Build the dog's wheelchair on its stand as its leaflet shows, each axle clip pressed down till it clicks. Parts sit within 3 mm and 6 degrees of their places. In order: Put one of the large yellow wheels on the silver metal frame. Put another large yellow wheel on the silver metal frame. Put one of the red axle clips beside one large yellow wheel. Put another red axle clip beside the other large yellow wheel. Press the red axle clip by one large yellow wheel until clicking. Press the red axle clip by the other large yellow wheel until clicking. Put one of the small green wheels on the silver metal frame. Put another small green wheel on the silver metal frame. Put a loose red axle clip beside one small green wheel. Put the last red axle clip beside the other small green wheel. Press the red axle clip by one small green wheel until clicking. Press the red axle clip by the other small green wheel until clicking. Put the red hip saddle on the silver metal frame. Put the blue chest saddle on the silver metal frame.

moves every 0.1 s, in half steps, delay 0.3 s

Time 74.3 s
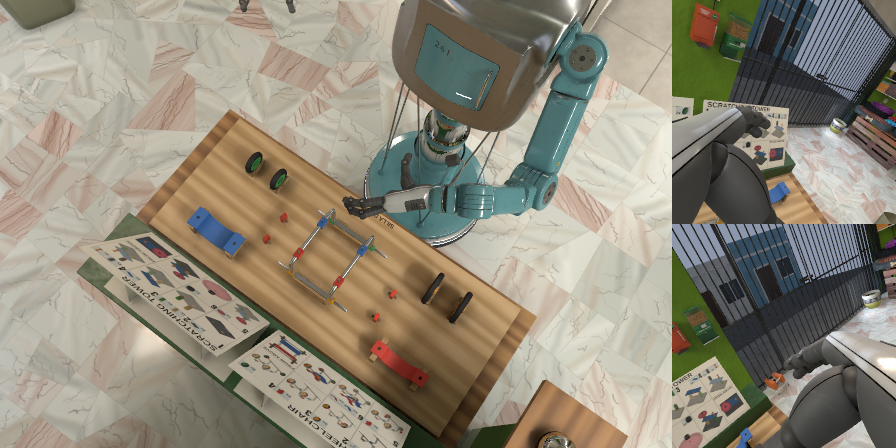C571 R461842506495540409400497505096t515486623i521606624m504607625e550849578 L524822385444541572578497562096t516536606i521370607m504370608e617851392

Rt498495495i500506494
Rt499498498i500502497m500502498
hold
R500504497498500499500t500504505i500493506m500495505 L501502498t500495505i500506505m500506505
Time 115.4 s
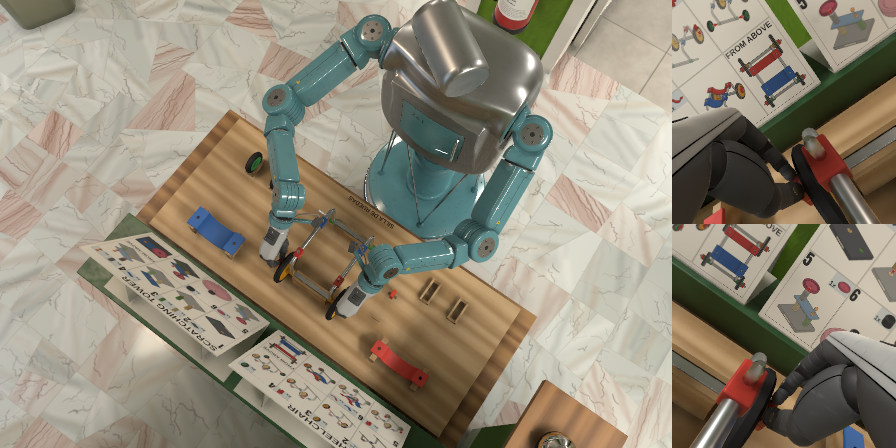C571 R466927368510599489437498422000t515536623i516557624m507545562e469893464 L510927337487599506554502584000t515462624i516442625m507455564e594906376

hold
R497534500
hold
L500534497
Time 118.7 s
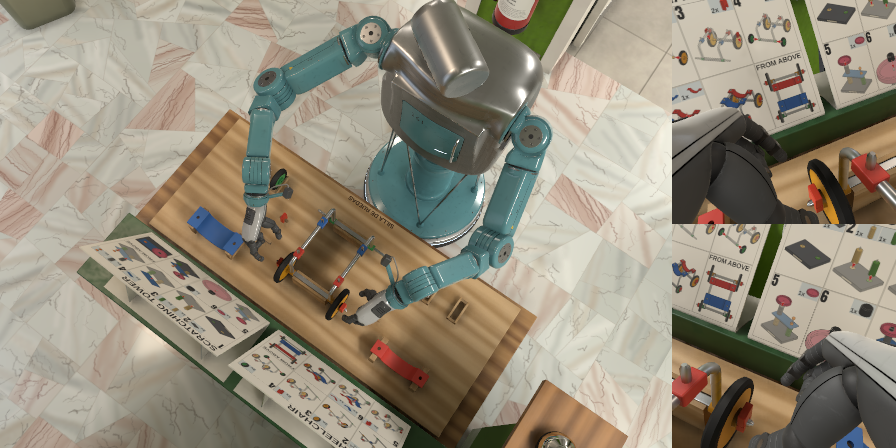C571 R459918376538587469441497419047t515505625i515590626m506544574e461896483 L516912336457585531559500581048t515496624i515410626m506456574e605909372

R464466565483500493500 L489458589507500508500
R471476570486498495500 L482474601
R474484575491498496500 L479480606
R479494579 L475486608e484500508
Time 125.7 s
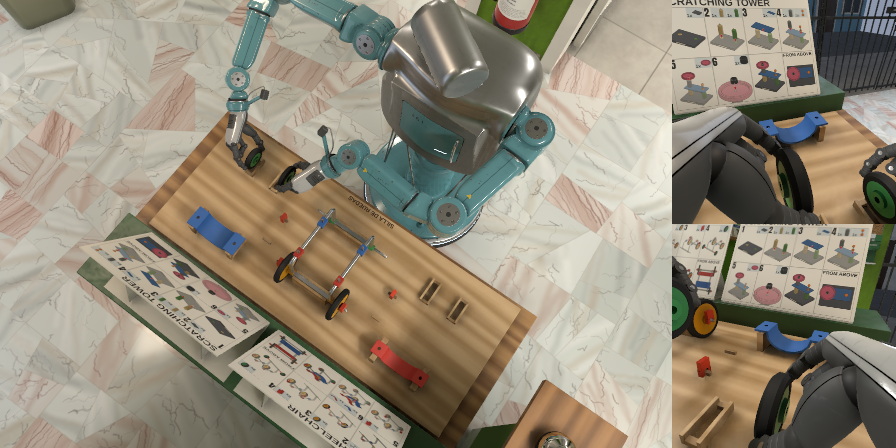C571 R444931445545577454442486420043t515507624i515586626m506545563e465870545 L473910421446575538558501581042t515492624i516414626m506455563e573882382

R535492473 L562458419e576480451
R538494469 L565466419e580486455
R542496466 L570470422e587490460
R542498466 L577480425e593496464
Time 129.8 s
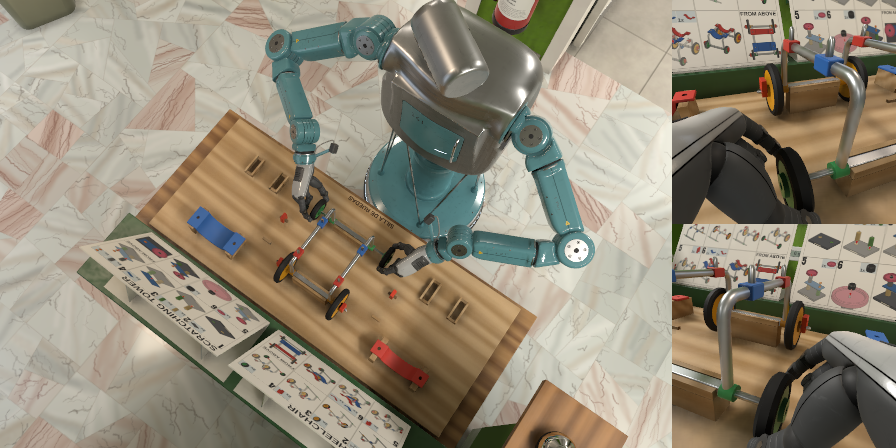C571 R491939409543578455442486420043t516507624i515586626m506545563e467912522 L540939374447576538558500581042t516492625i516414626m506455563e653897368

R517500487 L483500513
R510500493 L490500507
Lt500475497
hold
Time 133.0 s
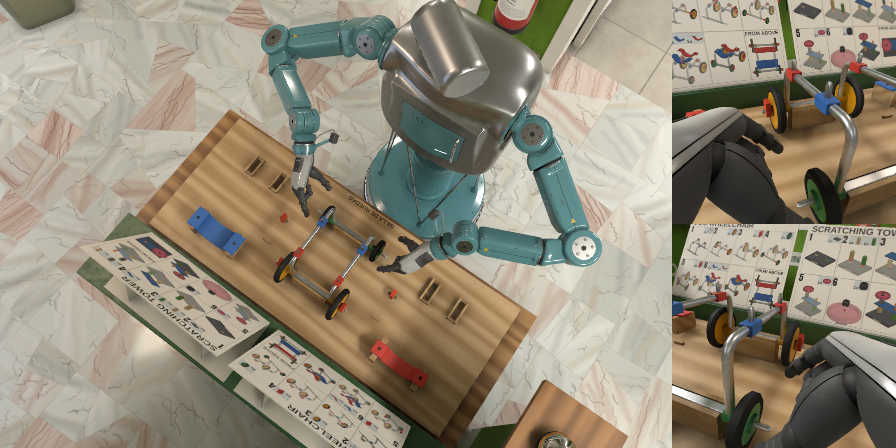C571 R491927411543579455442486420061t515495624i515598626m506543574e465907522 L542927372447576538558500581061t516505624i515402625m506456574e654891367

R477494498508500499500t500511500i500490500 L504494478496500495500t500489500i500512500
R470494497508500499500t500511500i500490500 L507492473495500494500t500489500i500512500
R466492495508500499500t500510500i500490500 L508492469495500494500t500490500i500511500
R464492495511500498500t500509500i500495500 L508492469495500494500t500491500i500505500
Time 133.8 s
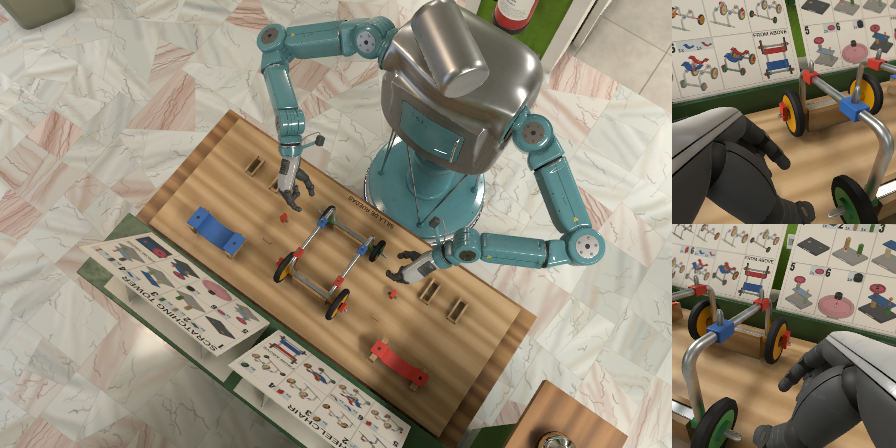C571 R481925410544582463442495419026t515519625i515576626m506543574e462903519 L544925364452581534558500581025t515481625i515427626m506456574e655888366

R458516496504500501500t500501500i500498500m500500501 L511514461497500498500t499500500i500496501m500500501
R455522497t499500500i500502500m500500501 L512522460i500497500
R454524496500500500500t500497501 L512526457t500502500
R458524496t500499500 L511524461t500501500
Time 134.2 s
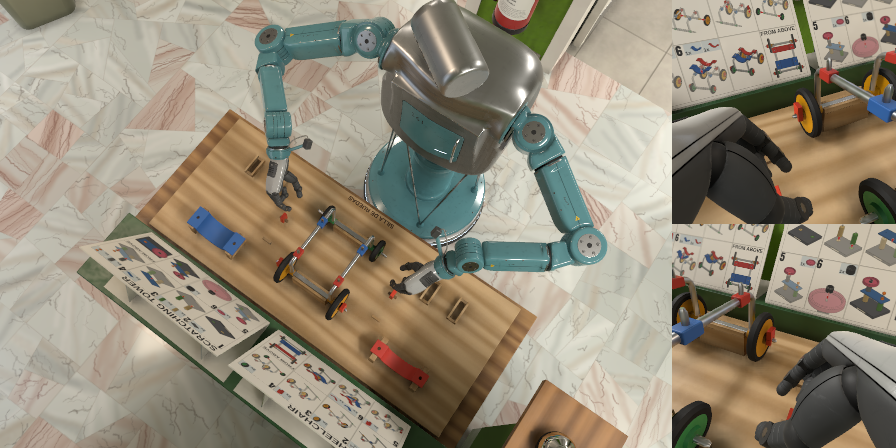C571 R473926409545583467441500419017t515524624i516568625m506543573e461901517 L546926356456584532559500581018t515477624i515432625m506456574e655886366

R464522495 L509522467
R474516498 L508516476
R483510500 L505510484e498494499
R493504500
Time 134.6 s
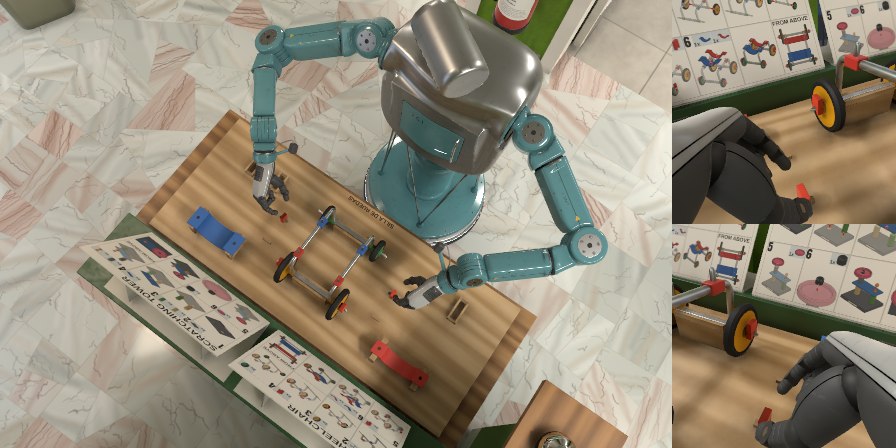C571 R464931409545584468442500419021t515522624i515572625m506543574e461901517 L548931348456584532559500581021t515478624i516428625m507456574e656887366

R498502499
L500500500
hold
hold
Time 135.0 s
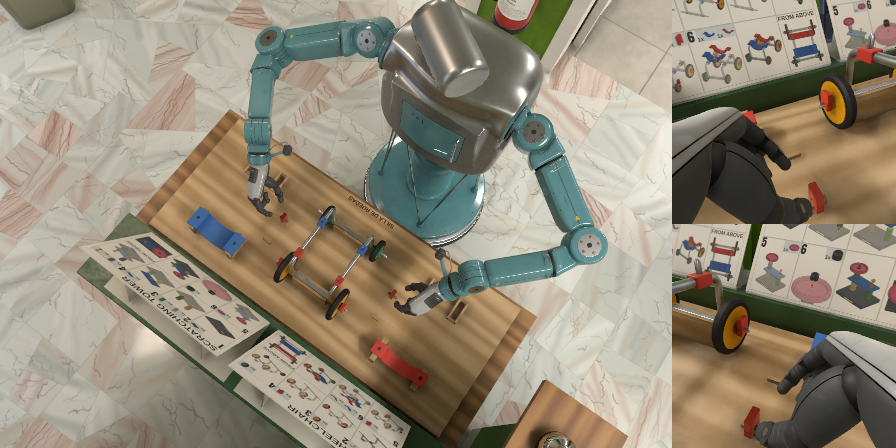C571 R461933408544584468442500419021t515522624i515572625m506543574e461902516 L549933345456584532559500581021t515478624i516428625m507456574e656886366

R504506498 L496506502
R506512495 L494514505
R512522491 L488524509
R516530489 L484530511
R518534489 L483534513
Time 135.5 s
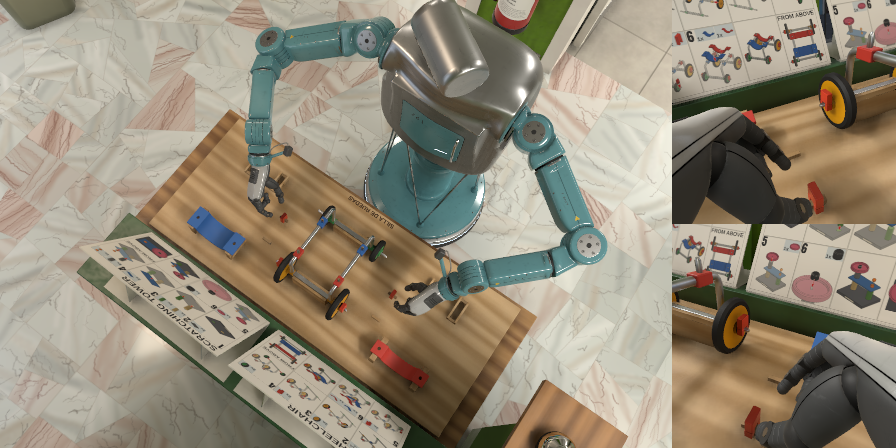C571 R462934408544584468442500419021t515522624i515572625m506543574e461902516 L549934345456584532559500581021t515478624i516428625m507456574e656886366

R516530489 L484530511
R512520491 L488522509
R506514495 L492514507
hold
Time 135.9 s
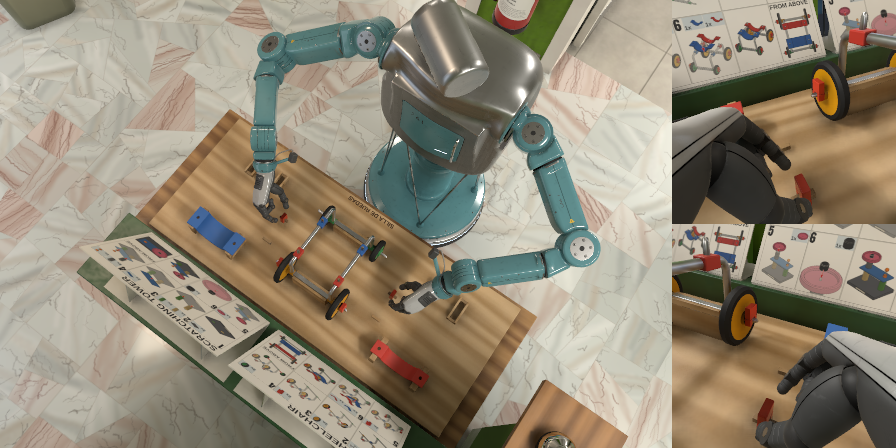C571 R465940406544584468442500419021t515522624i515572625m506543574e462905514 L546940347456584532559500581021t515478624i516428625m507456574e653889366

R503502500
hold
R500500500t500505500i500497500 L500500500t500495500i499504500
hold
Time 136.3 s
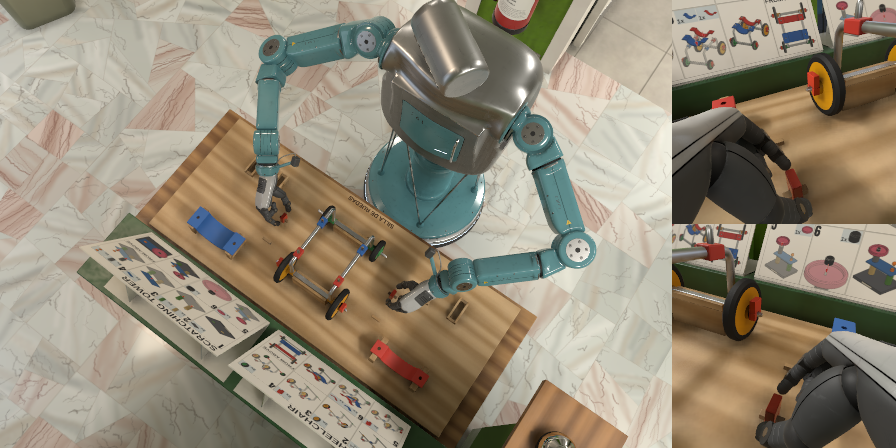C571 R466942405544584468442500419021t515522624i515572625m506543574e463907513 L545942348456584532559500581021t515478624i516428625m507456574e651892366

Rt500505500i500497500 Li500504500
Rt500504500i500497500 Lt500496500i500504500
Rt500504500i500497500 Li500504500
Rt500504500i500497500 Lt500497500i500504500
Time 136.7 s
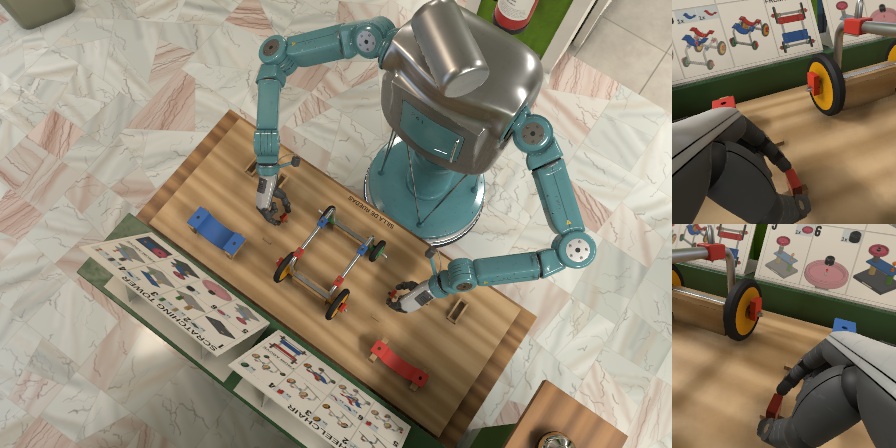C571 R466942405544584468442500419015t515526624i516569625m506543574e463907513 L545942348456584532559500581015t515474624i515432625m507456574e651892366

Rt500504500i500497500 Lt500496500i500504500
Rt500499500i500497500 Li500504500
Ri500497500 Lt500498499i500503499
Rt500503499i500499500 Lt501491497i502510497m500500498
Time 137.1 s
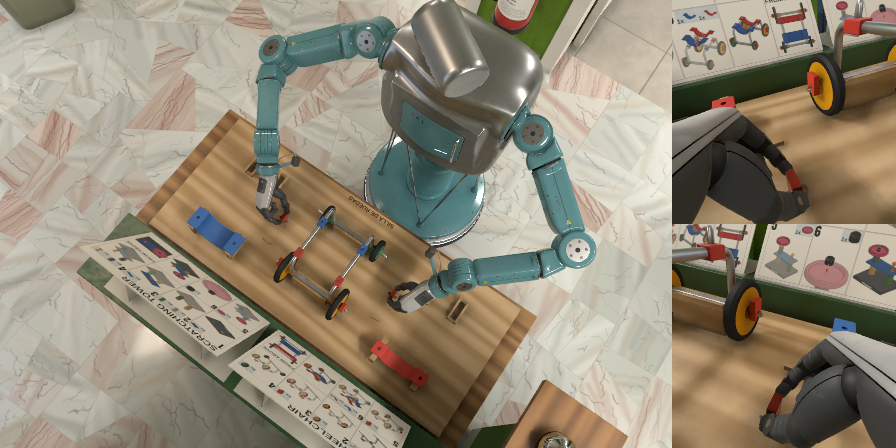C571 R466942405544584468442500419010t515530624i516566625m506543574e463907513 L545942348456584532559500581011t515471624i515435625m507456574e651892366

Rt501512497i501491498m500500498 Lt502483494i503517494m500500497
Rt502520494i502484495m500500497 Lt502480493i503519493m500500497
Rt502520493i503481493m500500497 Lm500500497
Ri503481493m500500497 Lm500500497
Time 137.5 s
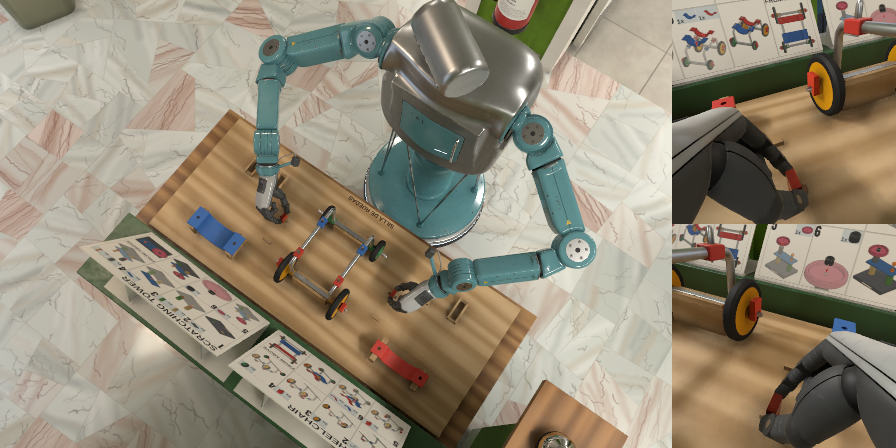C571 R466942405544584468442500419009t515530624i516565625m506543574e463907513 L544942348456584532559500581008t515470624i516437625m507456573e651892366

Rt501519494m500500497 Lt501482494m500500497
Rm500500497 Lm500500497
Rm500500497
R500498500 Lt502482494m500500497
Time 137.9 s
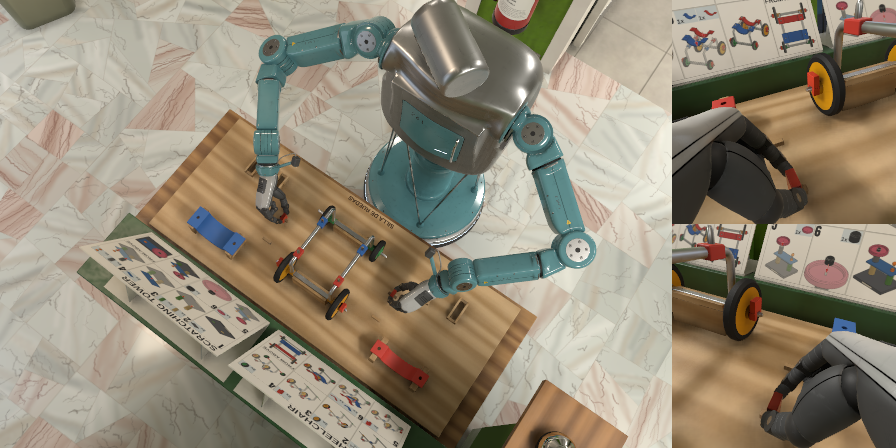C571 R466942405544584468442500419006t516532624i516563625m506544571e463907513 L544942348456584532559500581007t516469623i515438625m507456570e651892366

R500494500m500500497 L500494500
R500486500 L500486500m500500497
R503474500m500500497 L499474502
R507464500e490482497 L498464506
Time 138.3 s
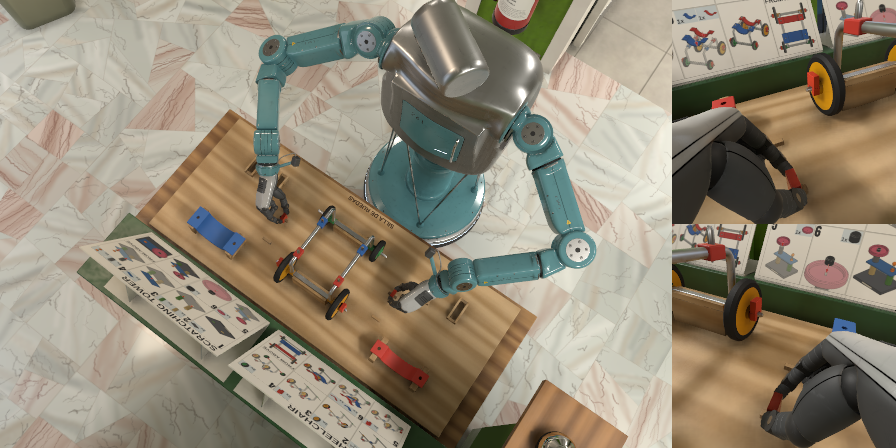C571 R466942405544584468442500419006t515532624i516563625m507544567e463907513 L545942348456584532559500581007t515469623i515438625m507456566e651892366

R520458503 L495456521m500499498
R538458506503502500500t503519493m500501499 L491456538
R557460507503504500500 L487462555
R568468508502504497500 L486470567
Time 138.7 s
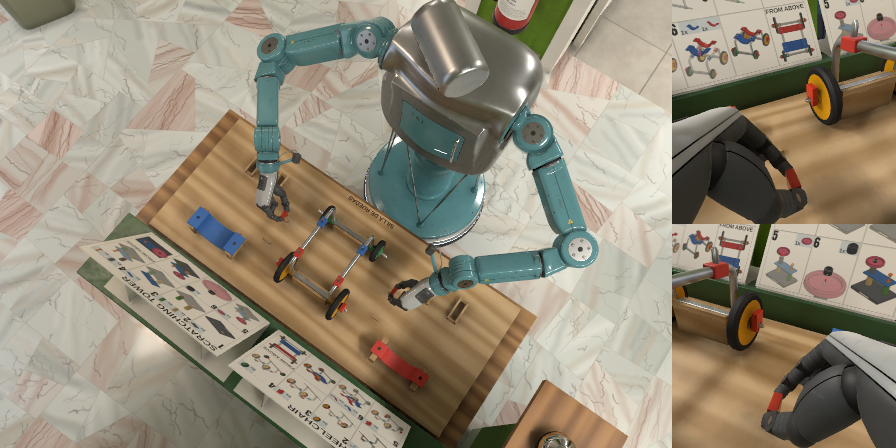C571 R467936405544584468441500419006t515532624i516563625m507544564e462905513 L544936349456584532559500581007t515469623i515438625m507456564e652890365

R571480508502504497500 L485480571e486500495
R568490508 L485488568
R560498507 L484498558502502501500
R548504506 L488504546
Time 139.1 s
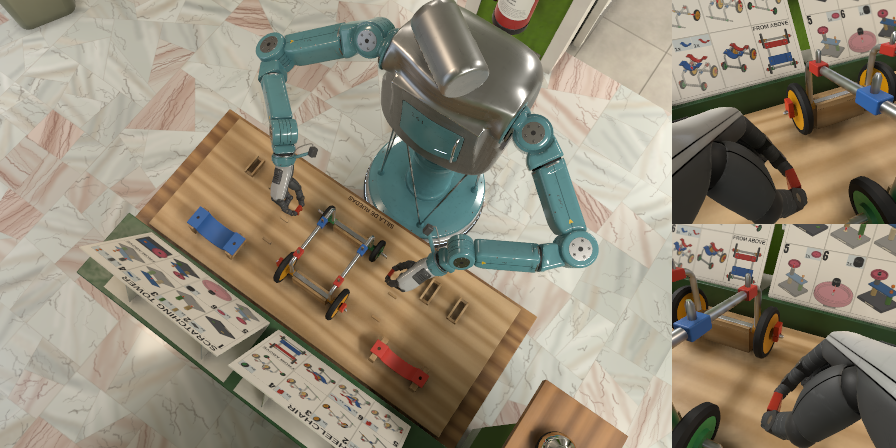C571 R479929407544584468439502421007t515533624i516564625m507545563e461904513 L542929361456584532558500581008t515469623i515438625m507455562e651889365

R535506503 L493506532
R520504503 L496504519
R509502502 L497502510
hold
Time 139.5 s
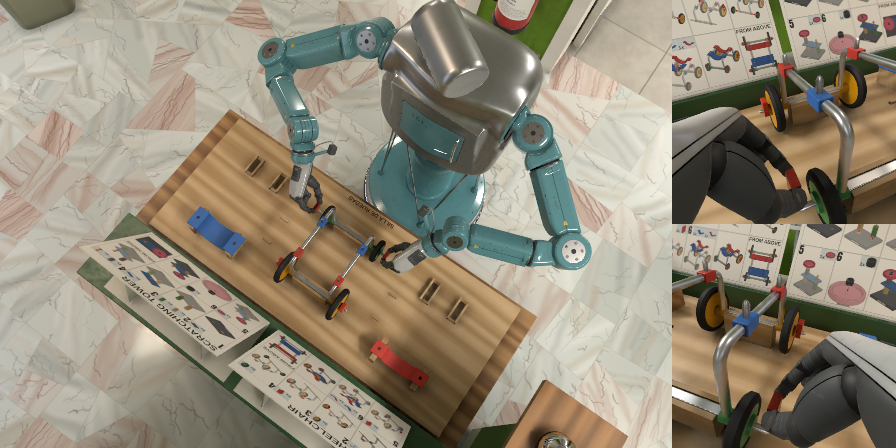C571 R491929408544584468439502421007t515533624i516564625m507545563e462907511 L539929373456584532559500581008t515469623i515438625m507455562e648891364

hold
hold
R501502498502502504500 L500502500498500499500
R501504498502504507500 L500506500
R502508497504504508500 L500510500
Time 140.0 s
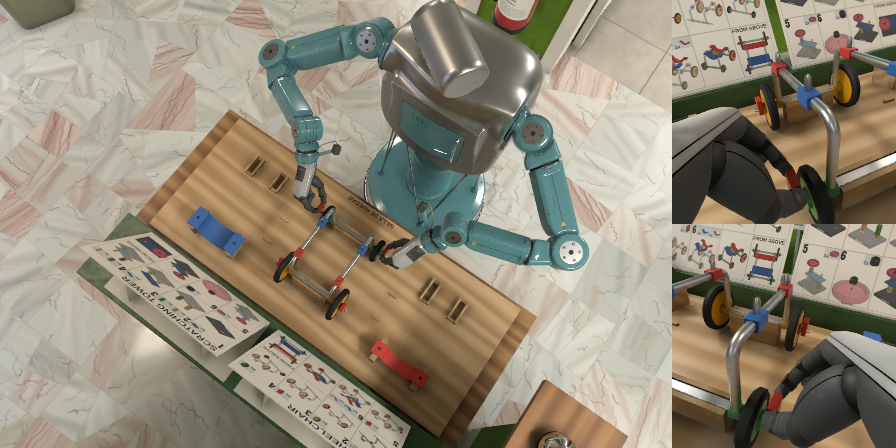C571 R493929408544584468439502421007t515533624i516564625m507545563e463908510 L538929375456584532559500581008t515469623i515438625m507455562e647892364

R502512497504504508500 L499514502499500502500
R501514498 L497516500
R503516500 L497516500
R503516500 L499514502
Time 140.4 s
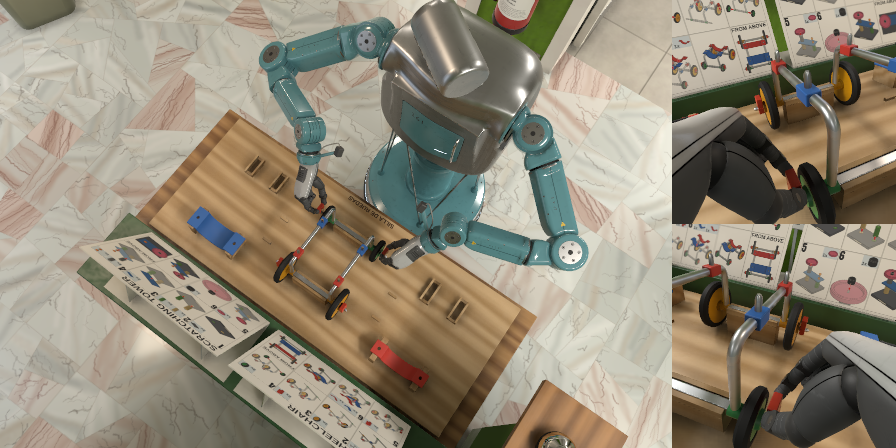C571 R493930408540586469437501422007t515533624i516564625m507545563e463909508 L538930375456584532559500581008t515469623i515438625m507455562e646893364

R501514498 L499512502
R501510498 L500510500
R500506500 L500506500
R500502500
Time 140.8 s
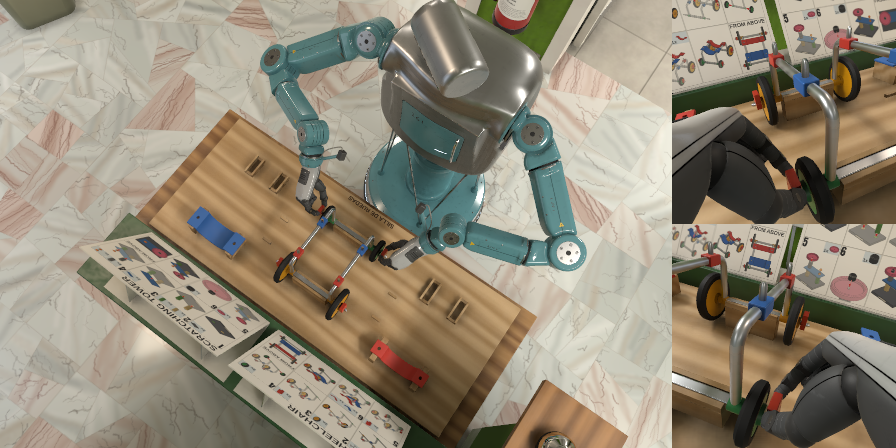C571 R493933407538587469436501423007t515533624i516564625m507545563e464911508 L538933375455584531559501581008t515469623i515438625m507455562e646895365

L500502500
hold
hold
Rt502514495i502485495 Lt501486496i502515495
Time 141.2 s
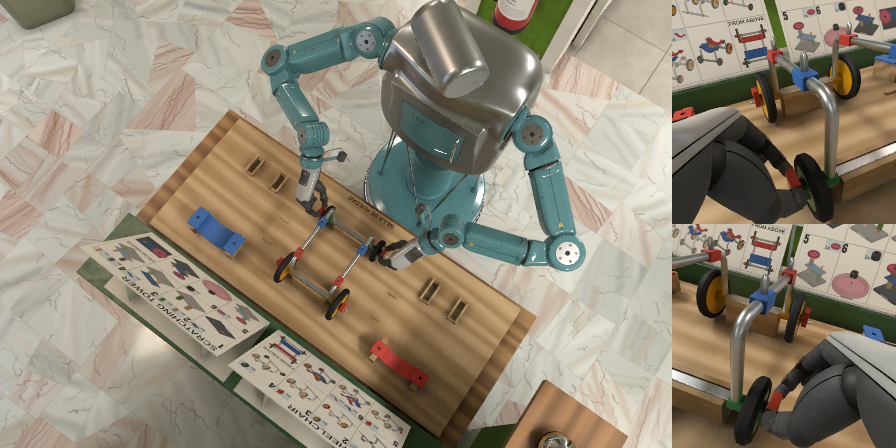C571 R493935407538587469436501423007t516533624i516564625m507545563e465911508 L538934375455584531559501581008t515469623i515438625m507455562e646895365

Rt500505499i500495499 Lt501495499i501505499
Rt500499500i500501500 Lt500501500i500499500
R500500500i500501500 Lt500501500i500499500
Rt500499500i501502500 Lt500502500i500498500
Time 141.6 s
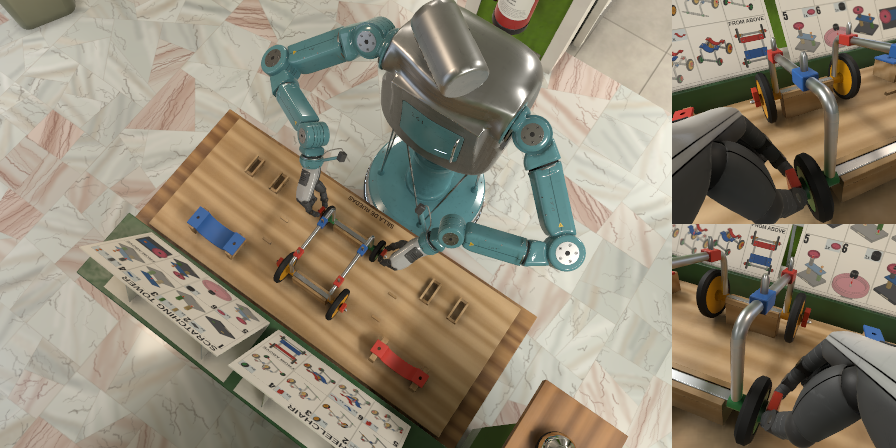C571 R493935407538587469436501423007t516532624i516564625m507545563e465911508 L538935375455584531559501581008t515469624i515438625m507455562e646895365

Rt500498500i500502500
Li500499500
hold
R500500500502500501500t500497500m500499504 L500498500t500501500i500499500m500501502
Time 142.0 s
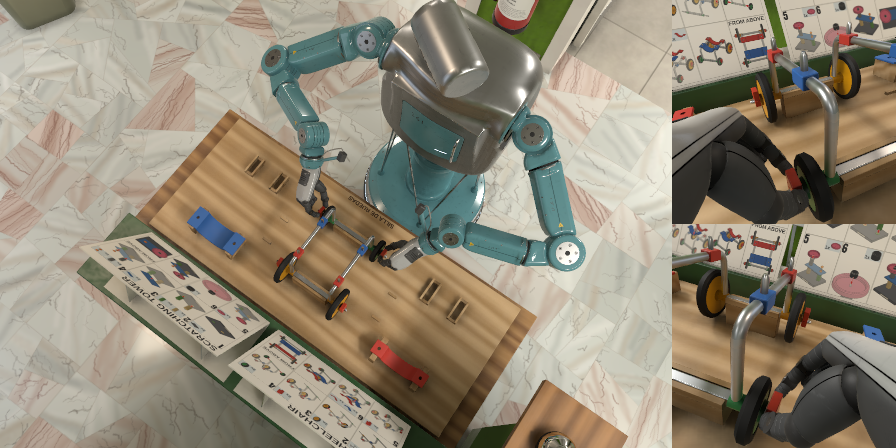C571 R493935407538587469436501423010t516530624i516566625m507545563e465911508 L538935375455584531559501581011t516471624i515435625m507455562e646895365

R501498498505500506500i499500500m500499507 L499496502496498492500t500502500m500501507
R502494497509500512500t499498500m500498507 L497492500491498486500i500498500m499501508
R505490496515498521500m500500506 L495490504484498478500
R505486496518498526500m500500504 L495488504480496473500m500499504
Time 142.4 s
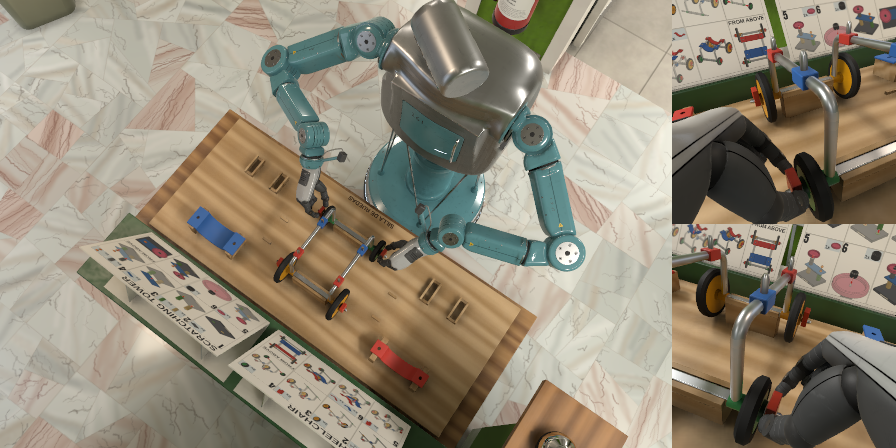C571 R493935407538588470436501423013t516528624i516567625m507544565e465911508 L538935375456584531559501581012t516472624i515434625m507456564e646895365

R506486495521498528500t500499500 L494486505478494469500m500500502e427476484
R505486496520500527500m500501502 L495486504478494469500m500500502
R502488497516500522500 L495488504481496471500m500500502
R502492497509500514500t500502500i500497500 L496490502487498478500m500500502
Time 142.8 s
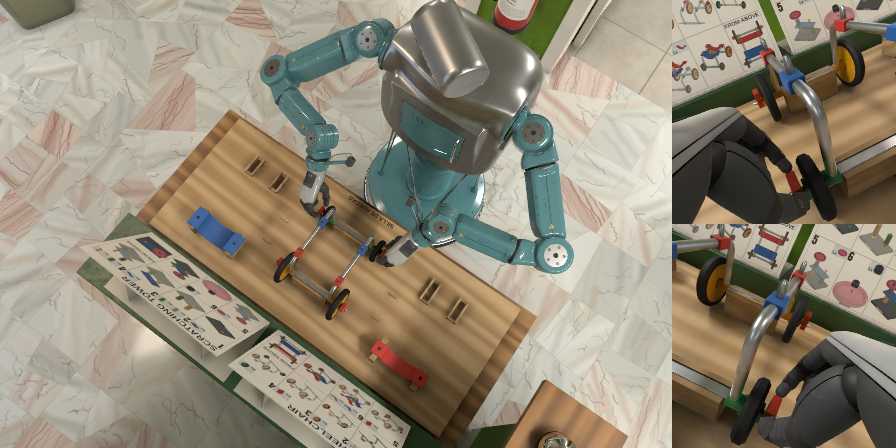C571 R494933407524595480437500422014t515526624i515568625m507543573e464911499 L538933375470593519557501582014t516473624i515432625m506456571e638894363

R501498498504500508500t500505500i500495500 L499494502491498488500
Ri500495500 L500498500
Rt500504500i500495500
Rt500504500i501495500
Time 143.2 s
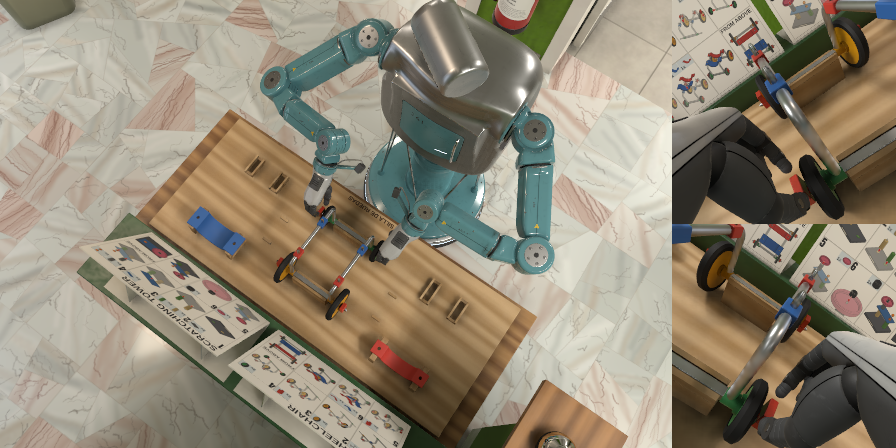C571 R494931407510599490437498422014t515527624i515566625m507544574e465909489 L537931375487599507555501584014t516473624i515432625m506456573e624889361

Ri501495500 Lt500497500i500504500
Rt500504500i500499500
R500500500t500504500 Li500504500
Rt500501500i500498499 Lt499497501i500505500
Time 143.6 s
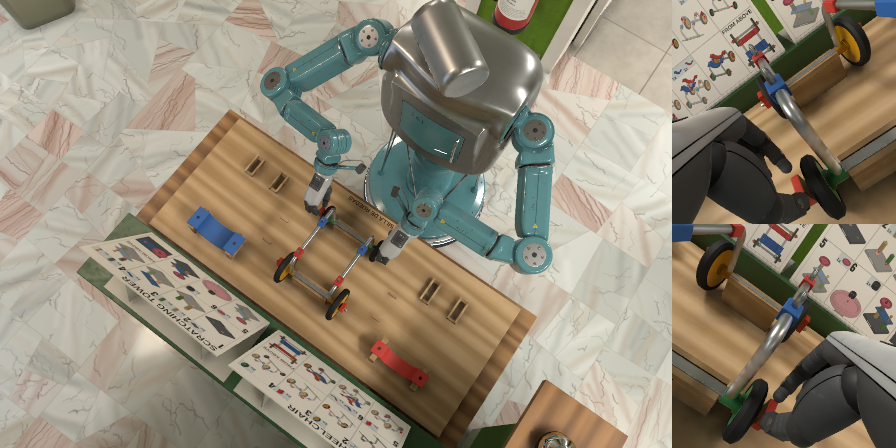C571 R494931407510599490437498422006t515532624i516561626m507544574e465909488 L537931375487599506554502584014t516473624i515432625m506456574e623889361

Rt500504499i501493498m500500499
Rt500505498i501492498m500500497 Lt499497500i500505500
Rt500503499i501495499 Lt500495500i500505500
Rt500502499m500500497 Lt500495500
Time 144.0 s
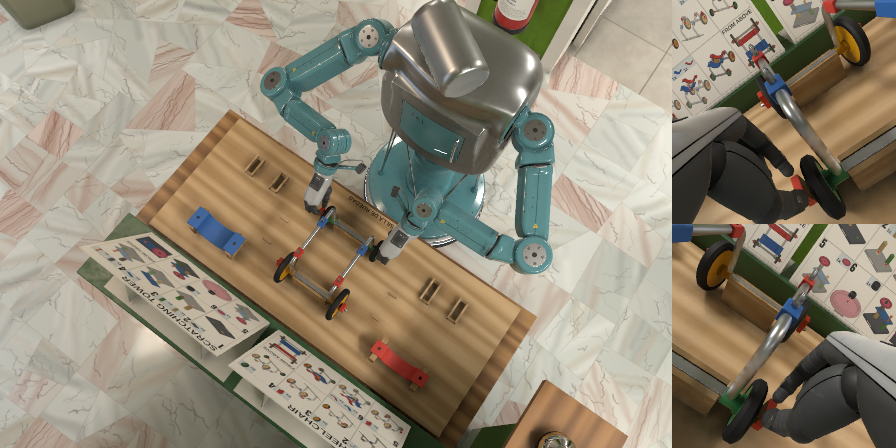C571 R494931407510599490437498422003t515534625i516559625m507544574e465908488 L537931375487599506554502584008t515470624i515438625m506456574e623889361

Rm500500497 Lt500495500
Ri500496499m500500497 Lt501496499i501505499
Rt500503499m500500497 Lt501493497i502509497m500500497
Rt501504499i501494498m500500497 Lt501492497i502510497
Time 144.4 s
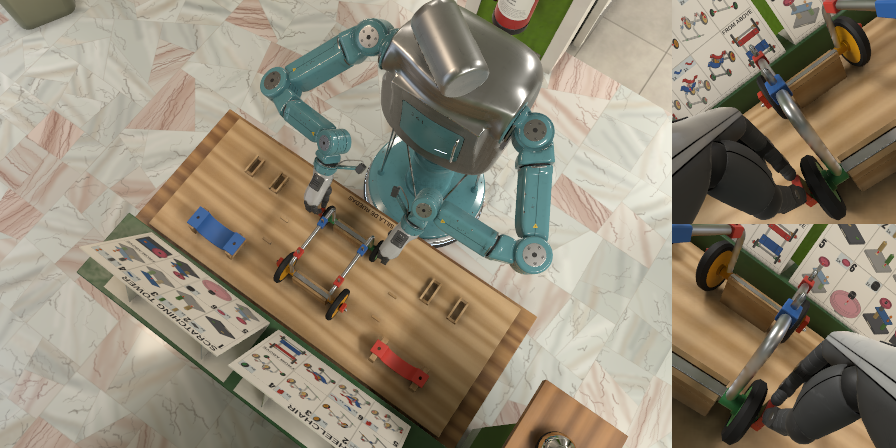C571 R494931407510599490437498422000t515536624i516556625m507544571e465908488 L537930375487599506554502584002t515466625i516442626m506456574e623889361

Rt501505499m500500497 Lm500500497
Rt500506498i501493497m500500497 Li501508497m500500497
Rt500507498i501492497m500500497 Lt501492498i501509497m500500497
Rt500508498i501491497 Lt501491498i501510497m500500497
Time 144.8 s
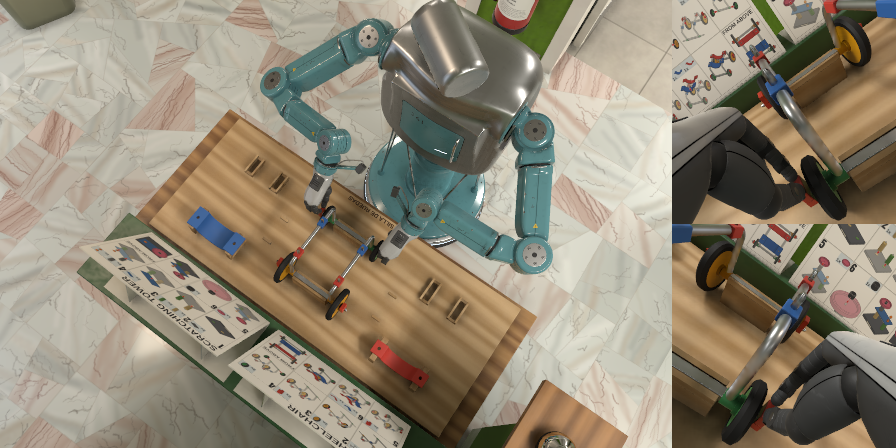C571 R494931407510599490437498422000t515536624i516556625m507544567e465908488 L537930375487599506554502584000t515464624i517444625m506456571e623889361

Rm500501498 Lt501490497i502511496m500500497
Rt501508497 Lt501491497i502510496m500500497
Lt500494498i501508497m500500497
Lt500496499i500506498
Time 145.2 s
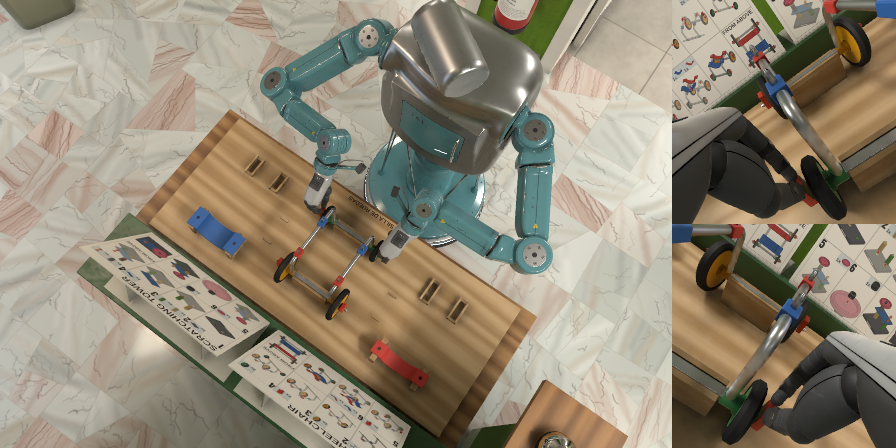C571 R494931407510599490437498422000t515536624i516556625m507544564e465908488 L537930375487599506554502584000t515463624i516444626m506456568e623889361

hold
Lm500500501
Lt501497499i501505499
Lt500498499i500504499m500500502
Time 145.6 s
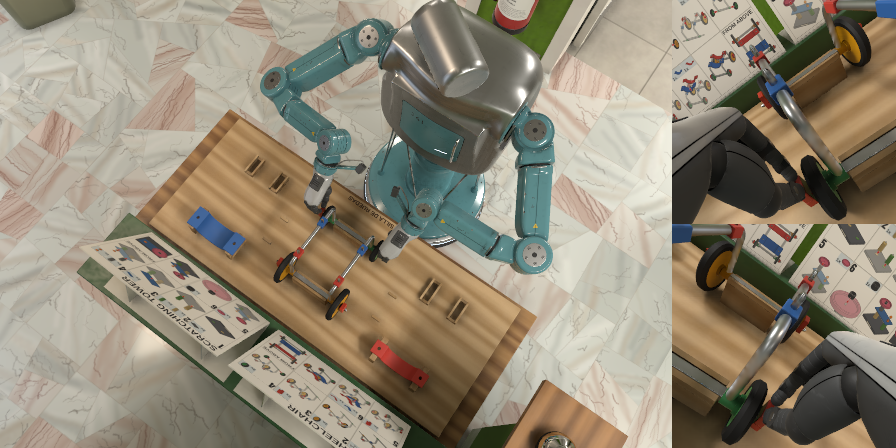C571 R494931407510599490437498422000t515536623i516556625m507545563e465908488 L537930375487599506554502584000t515463624i516444626m507456565e623889361

Li500503499m500500503
Lt500499500m500500503
Li500502499m500500503
R502504501 L500504500t500498500i500504499
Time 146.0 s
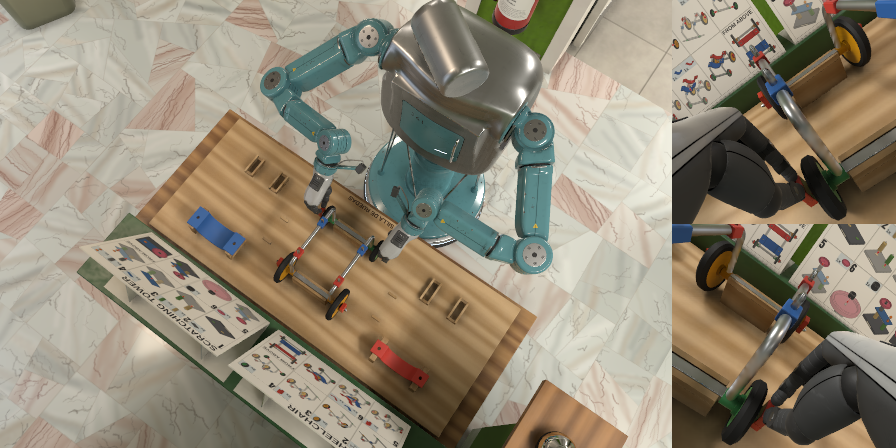C571 R494931407509599490437498422000t515536623i516556625m507545563e465908488 L537930375487599506554502584000t515463624i516444626m507456566e623889361

R502510501 L500510500
R500514500 L502514501501500498500t500498499
R499522502 L503522500t500499499i500503499
R500528503 L503528500i500502499
